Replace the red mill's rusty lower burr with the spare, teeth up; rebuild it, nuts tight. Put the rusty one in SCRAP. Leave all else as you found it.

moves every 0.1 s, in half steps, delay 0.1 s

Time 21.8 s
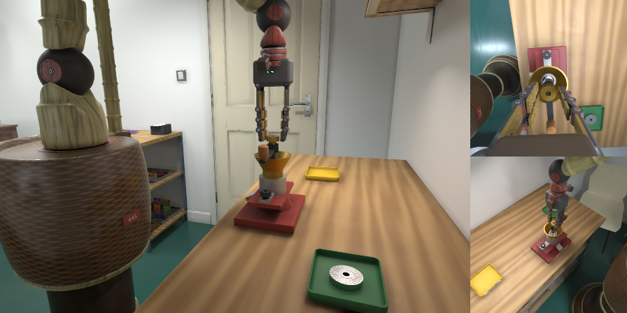C513 R524528437500600500583500444040e440394441

R496496498500630500500
R496498500500630498500
R498498500500628498500
R498496500502628500500
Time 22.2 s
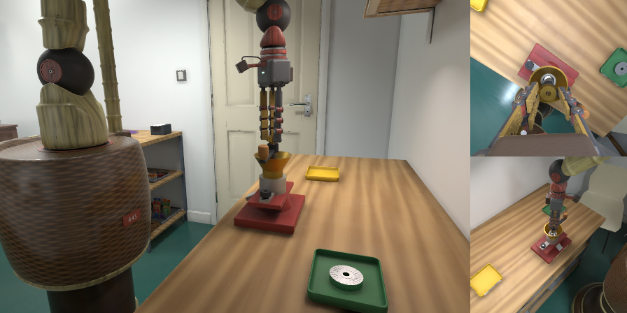C513 R524528437501600500508499400040e440394441

R498496498502628500500
R498496498500628500500
R496498498500628500500
R496496500500628500500
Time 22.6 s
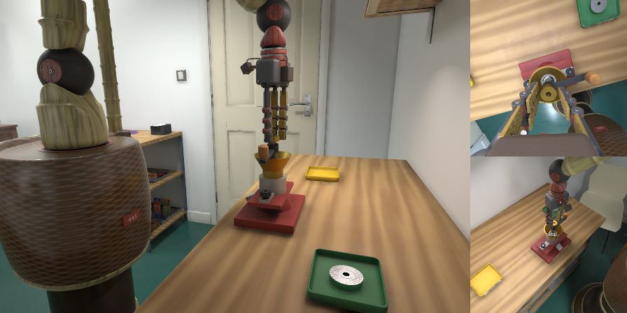C513 R524528436500600500420500440040e440394441

R496496500500628500500
R498496500500628500500
R498496500500628498500
R496496498500620498480
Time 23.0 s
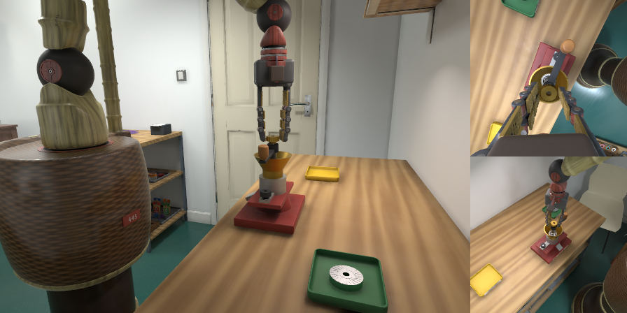C513 R524528437500600500401500514040e440394441

R496496498500578500500
R496498500502532500500
R498498500
hold
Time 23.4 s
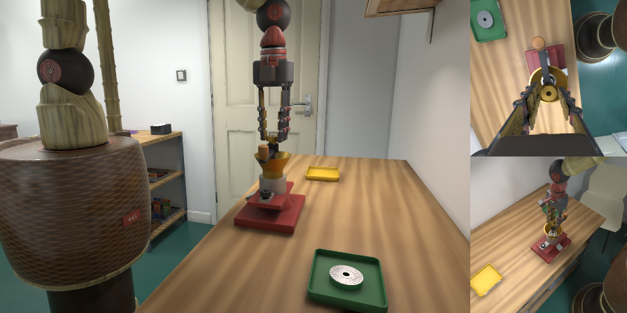C513 R524528437501600501412500547031e440394441

hold
hold
hold
hold
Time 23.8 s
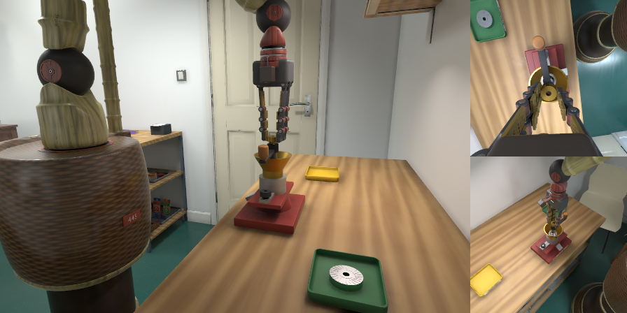C513 R524528437501600501412500547031e440394441

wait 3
R496492498
hold
hold
R494492498498450500500
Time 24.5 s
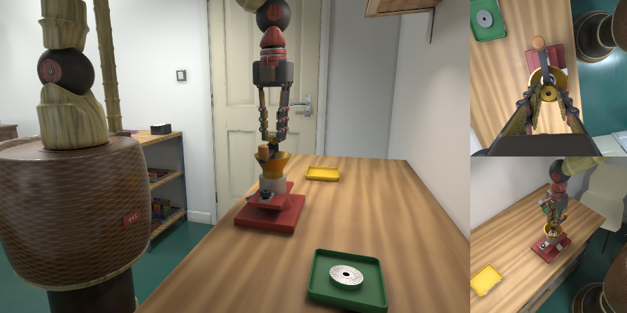C513 R524528437501600501412500547030e440394441

R494490498498402500500
R496490498500374500500
R496490496500372500500
R496490496500370500500
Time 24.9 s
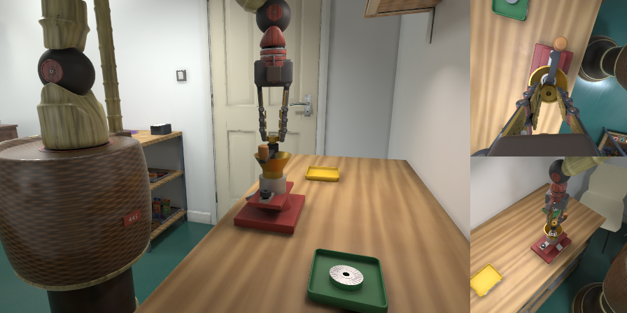C513 R524528437500600500401500484030e440394441

R496490498500370500500
R496490498500370498500
R496490498500370498500
R496490498500370500500
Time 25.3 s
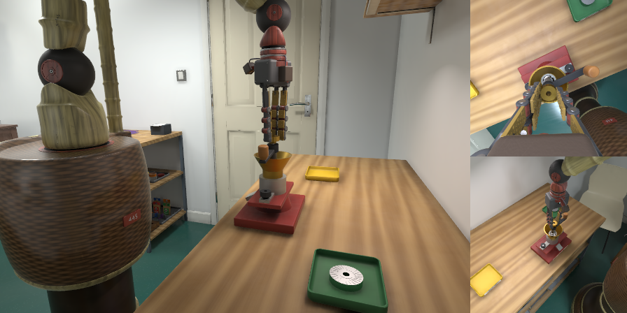C513 R523528437501600500461500408030e439394441

R496490498500370500500
R496490498500370500500
R496490498500370500500
R496490498500370500500
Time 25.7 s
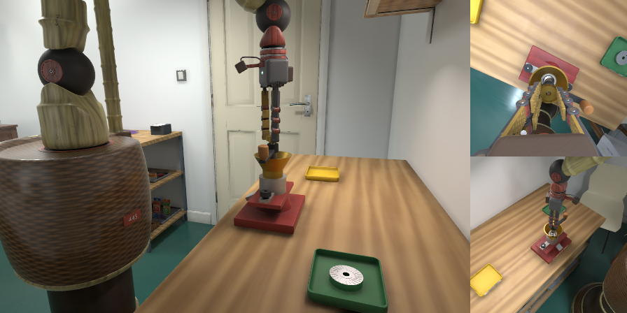C513 R524528437501600500537500407030e439394441

R496492498500370500500
R496492498500370500500
R496492498500370500500
R496492498500370500500
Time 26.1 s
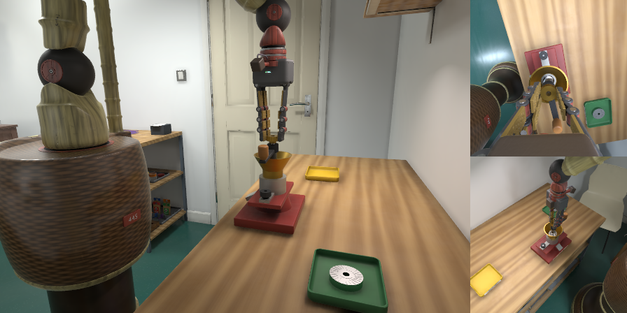C513 R524528437501600500596500471030e439394441

R496492498500370500500
R496492498500370500500
R494492498500370500500
R494492498500370500500
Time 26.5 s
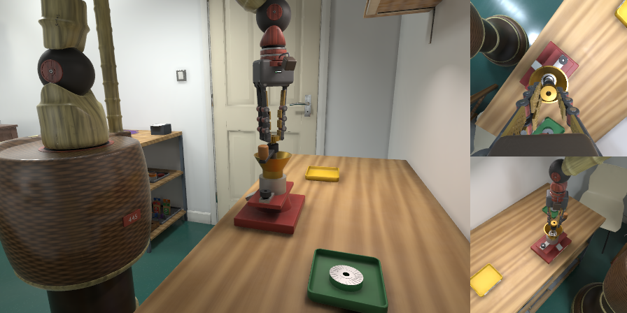C513 R524527437500600500582500557030e439394441

R496492498500378500500
R496492498500420500500
R496490498
R496490498500494500500
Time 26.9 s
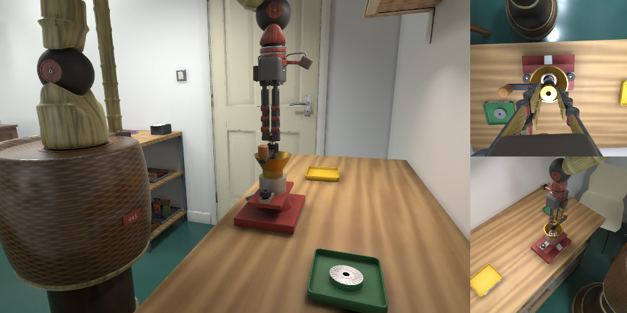C513 R524526436501600500527499596030e439393441

hold
R496498500
hold
R496498500
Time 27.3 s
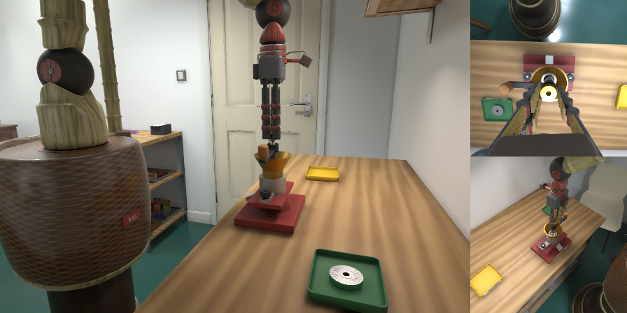C513 R523526436501600500527500596030e439393441

hold
hold
R494498498
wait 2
R494480500
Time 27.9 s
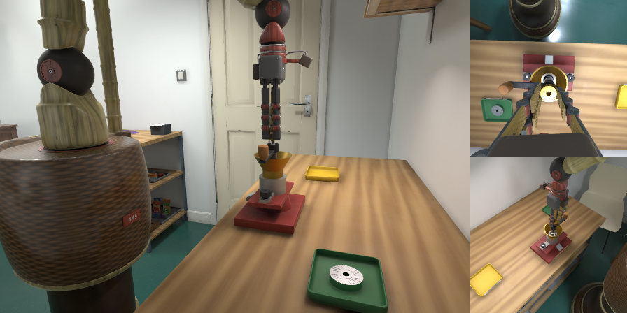C513 R523526436501600500527499596030e438393441

R498462500500504500500
R516460504500526500500
R534476509500554500500
R558500513500580500500
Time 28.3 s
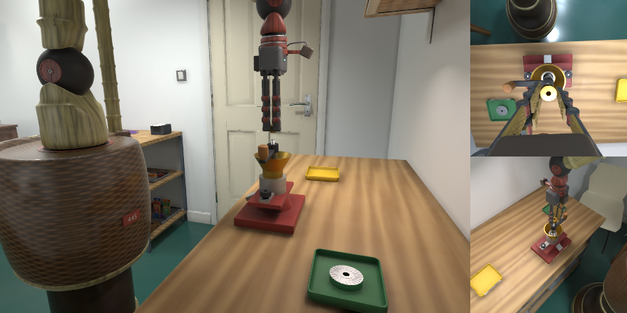C513 R526520437501600500544500590030e439393441

R572518516500598500500
R572532518500608500500
R568540518500610498500
R560546515500610496500
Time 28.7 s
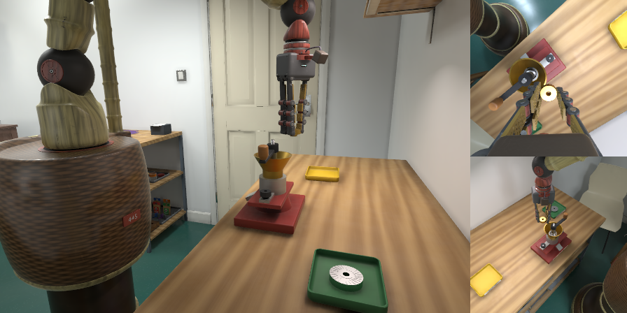C513 R543528441500600500595500530030e452400442

R554552513500610496500
R548560511500610498500
R544566511500610498500
R538572509500610498500
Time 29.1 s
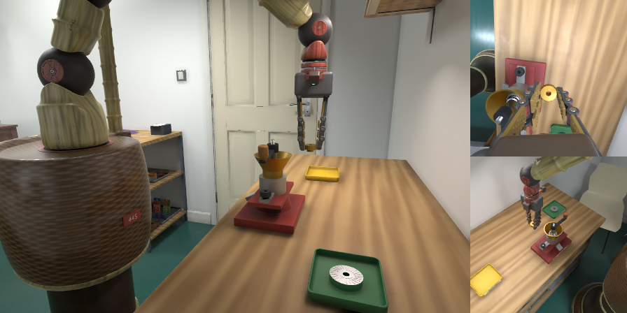C513 R552539444500600500593500464030e464411443

R532574509500610498500
R524576507500610498500
R518576504500610498500
R512580502500610498500
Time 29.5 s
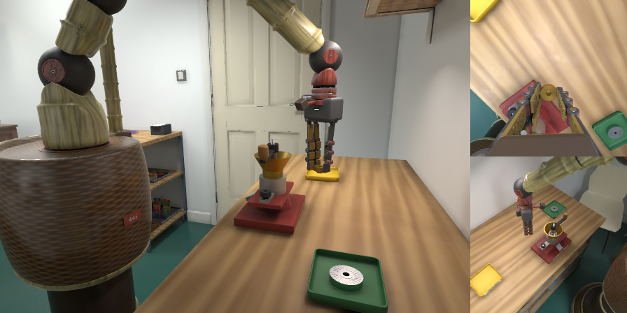C513 R558555445500600500542500409030e474422444

R508578502500606498500
R504570502500594498500
R500556500500578498500
R498534500500550498500
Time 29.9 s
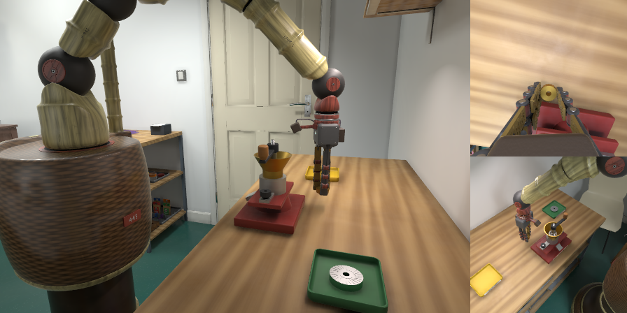C513 R560570446500600500477500403030e480431445

R498514498500526498500
hold
hold
hold
